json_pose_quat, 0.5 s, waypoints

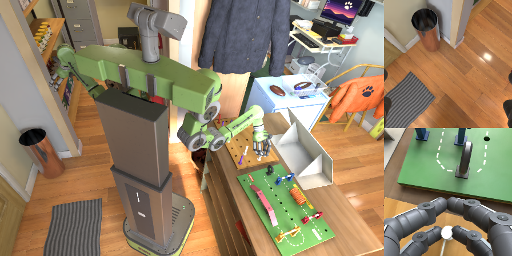R 350 -521 85, -33 -47 -82, -83 56 0, 0, tips 18 -7 146, 18 6 146, -18 10 147, -18 -13 147. L 139 678 314, 8 49 -87, 99 -17 0, 126, tips 18 74 147, 18 -74 147, -18 -74 147, -18 74 147. Base. Camera -605 -420 1093, 67 25 -70, 41 -91 6
{"right": {"position": [0.350, -0.521, 0.085], "rotation": [0.267, 0.445, -0.843, 0.140], "gripper": 0.000, "thumb": [0.018, -0.007, 0.146], "index": [0.018, 0.006, 0.146], "middle": [-0.018, 0.010, 0.147], "ring": [-0.018, -0.013, 0.147]}, "left": {"position": [0.139, 0.678, 0.314], "rotation": [0.166, -0.740, -0.622, -0.196], "gripper": 0.126, "thumb": [0.018, 0.074, 0.147], "index": [0.018, -0.074, 0.147], "middle": [-0.018, -0.074, 0.147], "ring": [-0.018, 0.074, 0.147]}, "base": [0.000, 0.000, 0.000]}

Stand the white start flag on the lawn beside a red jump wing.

{"right": {"position": [0.339, -0.535, 0.165], "thumb": [0.018, -0.005, 0.145], "index": [0.018, 0.003, 0.144], "middle": [-0.018, 0.003, 0.144], "ring": [-0.018, -0.007, 0.145]}}
